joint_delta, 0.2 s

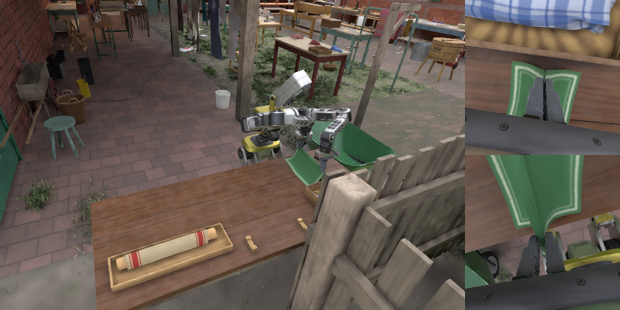R joints 121 -3 -100 107 -50 68 104, 220 90 107, -20 2 -98, -10 -100 0, 10. L joints 110 23 -104 92 98 -78 -118, 493 64 105, 21 -2 -98, -10 -99 0, 2. Torso joints 269. Base. Camera 1461 -1046 1079, -74 38 -55, 43 90 5

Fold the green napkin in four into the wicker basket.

R519465542422540555486496 L535539516494528463455498
